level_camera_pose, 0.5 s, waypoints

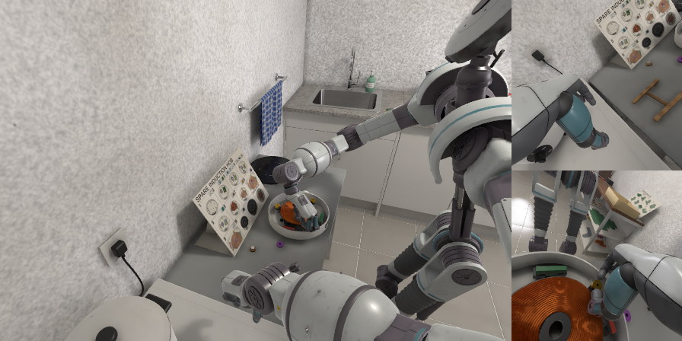R 173 873 850, -1 100 0, 54 0 -84, 13, tips 25 34 133, 26 80 134, 9 55 92. L -67 748 433, 0 100 0, 77 0 -63, 50, tips 21 -10 153, 21 -106 155, 8 -54 93. Base. Camera 1702, -2 56 83, 100 4 0
R543718462499600500554500416013t500500500i500500500m500500500 L483687358500600500577500437050t500500500i500500500m500500500 B500500500

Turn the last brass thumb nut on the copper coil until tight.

R544719463500600502557502418011t499504500i500499502m499500501 L483687358499600500577501437049m500500499
